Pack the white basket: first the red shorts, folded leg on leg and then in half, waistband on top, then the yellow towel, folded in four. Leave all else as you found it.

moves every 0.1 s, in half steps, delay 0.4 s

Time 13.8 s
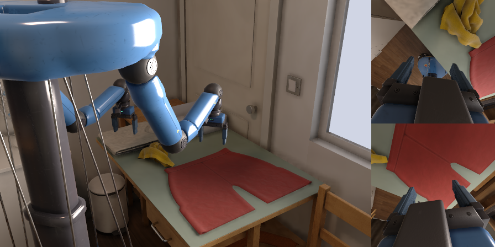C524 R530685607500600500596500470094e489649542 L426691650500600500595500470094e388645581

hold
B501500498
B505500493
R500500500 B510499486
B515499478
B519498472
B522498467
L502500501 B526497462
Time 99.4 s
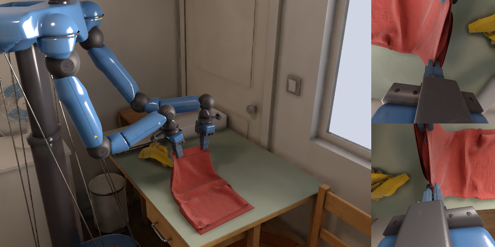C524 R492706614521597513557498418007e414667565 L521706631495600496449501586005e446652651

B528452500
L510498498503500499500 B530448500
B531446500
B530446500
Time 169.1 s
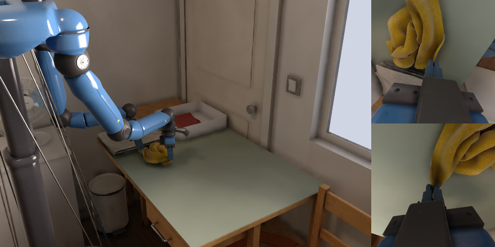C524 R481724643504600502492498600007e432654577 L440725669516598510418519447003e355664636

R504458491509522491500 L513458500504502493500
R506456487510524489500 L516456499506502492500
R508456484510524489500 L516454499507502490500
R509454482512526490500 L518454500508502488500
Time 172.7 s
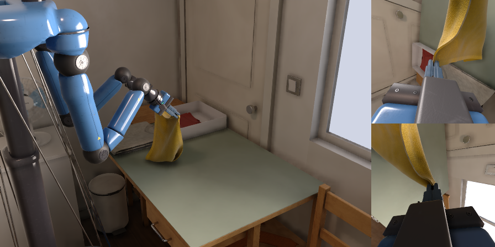C524 R491659624561571536561429536005e415664552 L466659667561571536439570463003e365663637

hold
hold
hold
hold
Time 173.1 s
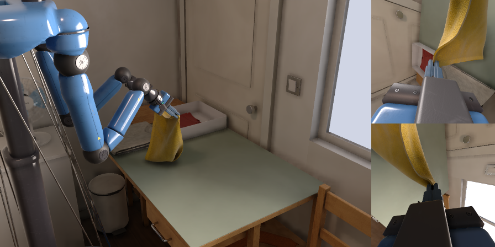C524 R491659624561571536561429536005e415664552 L466659667561571536439570463003e365663637

hold
hold
hold
hold
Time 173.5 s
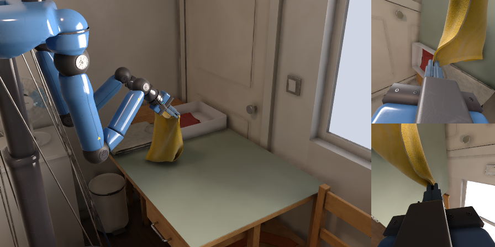C524 R491659624561571536561429536005e415664552 L466659667561571536439570463003e365663637

hold
hold
hold
hold
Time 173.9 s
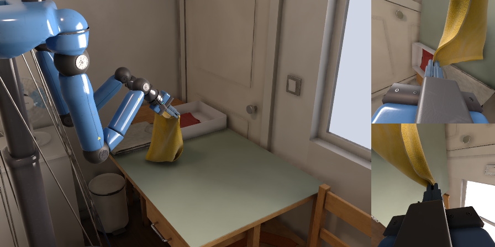C524 R491659624561571536561429536005e415664552 L466659667561571536439570463003e365663637

hold
hold
R503484499504500497500 L501486498502500496500
R504470495504500495500 L503470499503500495500
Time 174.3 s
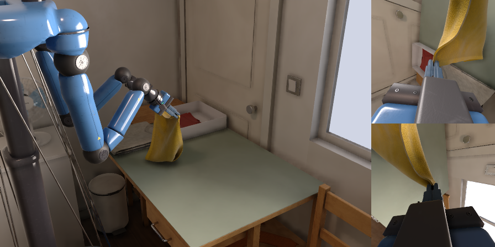C524 R491659624561571536561429536005e415664552 L466659667561571536439570463003e365663637

R506460492505500494500 L503460499505500494500
R508454493504500491500 L504454500506500492500
R510446494505500489500 L504448500507500490500
R511442492507500490500 L504442500505500489500
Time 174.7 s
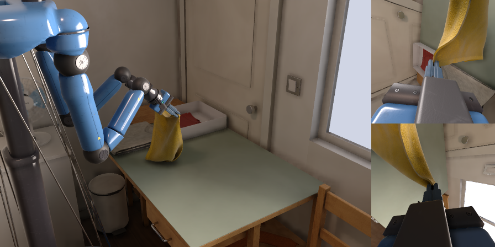C524 R491657624562570537560428535005e415664552 L466657667562570537440572464003e366663637

R509440491507500490500 L504438500505500489500
R509438491505502489500 L504438500507500490500
R512438490505502489500 L505440498507500490500
R512442490507500490500 L505442498505500489500
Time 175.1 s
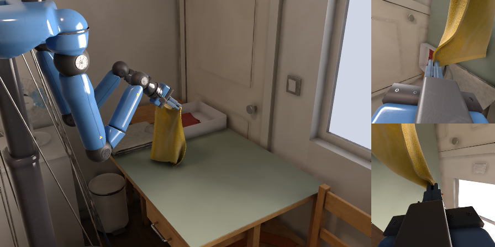C524 R493646622566564539555423533005e417663554 L467647667566564539445577467003e369663637

R509446491507500490500 L504446500505500489500
R506452492505500489500 L503452499506500492500
R507458495504500491500 L503456499506500492500
R506466496503500495500 L502466501504500493500
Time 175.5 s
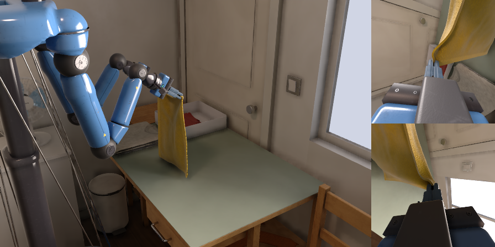C524 R495633620571557542549418529005e421662558 L468633667571557542451582471003e375662638

R504480497502500496500 L502480501
R501494498
hold
hold
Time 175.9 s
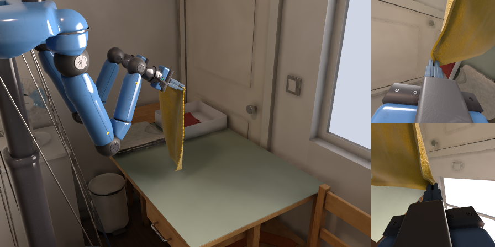C524 R497623618574551544544414526005e424661561 L469623667574551544456586474003e381660638

hold
hold
L498498499
hold
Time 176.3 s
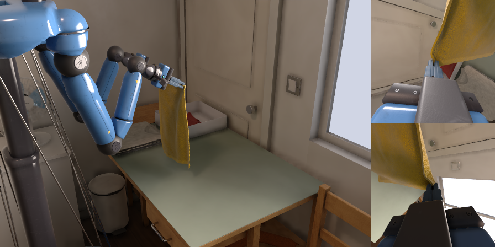C524 R497621618574550544543413526005e426660562 L469621667574550544457587474003e382659638

hold
hold
hold
hold
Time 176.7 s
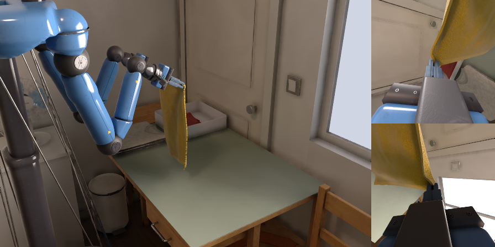C524 R497622618574550544543414526005e426660562 L469621667574550544457586474003e382659638

hold
hold
hold
R489510495499500502500 L490512493499500502500
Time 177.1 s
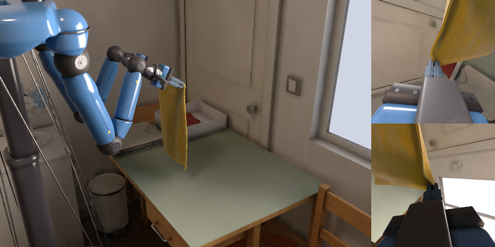C524 R497622618574550544543414526005e426660562 L469621667574550544457586474003e382659638

R479522488498500504500 L481522489498500504500
R478526487497500505500 L478526487497500505500
R481526489497500505500 L481528489496500507500
R490530493497500505500 L487530494496500507500
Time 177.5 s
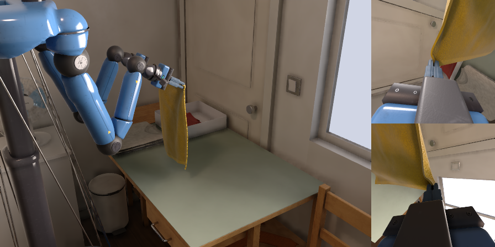C524 R497622618574550544543414526005e426660562 L469622667574550544457586474003e382659638

R498532499496500507500 L496532498497500505500
R508532506496500507500 L510532507496500505500
R519532511496500505500 L521532512495500506500
R530532517496500505500 L529532518496500507500
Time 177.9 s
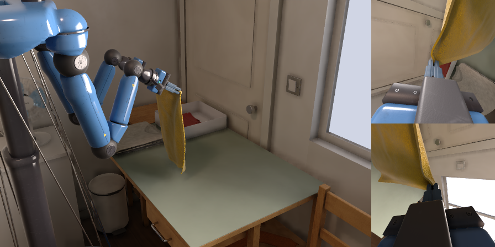C524 R493628615572554543547416527005e421662558 L464628664572555543453584472003e377661637

R537532520496500507500 L534532521497500505500
R536532522496500507500 L534532521497500505500
R532534520497500505500 L533534518497500505500
R531536519497500505500 L532536520496500505500
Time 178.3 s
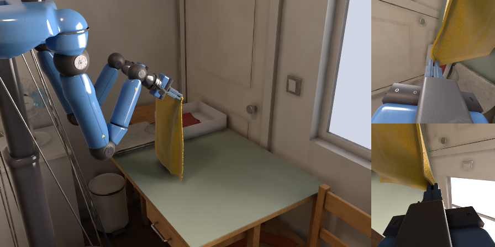C524 R496635617569559541551419530004e420663556 L467635666569559541449580470003e375662637

R531538519497500505500 L532538520496500505500
R533540518497500505500 L532540520497500505500
R535540519496500505500 L532540520497500505500
R536540522496500505500 L535542519497500505500
